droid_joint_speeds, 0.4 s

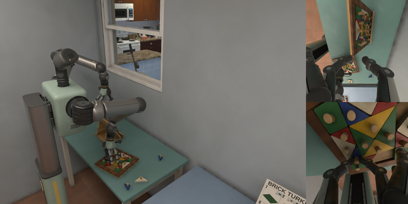R joints 85 2 -128 109 -52 -6 -79, 282 -6 51, -19 -1 -98, 5 -100 0, 10, tips 0 -16 145, 23 94 136, 0 12 147, -23 94 135. L joints 131 53 -124 129 -75 19 -18, 419 264 344, 0 -1 -100, 100 0 0, 23, tips 0 22 145, 23 -103 129, 0 -19 146, -23 -101 131. Torso joints 816. Base. Camera -247 -1268 1091, 54 73 -41, 80 -59 1

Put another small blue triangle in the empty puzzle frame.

[-0.03, -0.01, -0.02, -0.04, 0.02, -0.01, -0.03, 1.00, 0.000, 0.000, 0.000, 0.000, 0.000, 0.000, 0.000, 0.000, 0.000, 0.000, 0.000, 0.000, 0.00, 0.00, 0.00, 0.00, 0.00, 0.00, 0.00, 0.81, 0.000, 0.000, 0.000, 0.000, 0.000, 0.000, 0.000, 0.000, 0.000, 0.000, 0.000, 0.000, 0.000, 0.000, 0.000, 0.000]
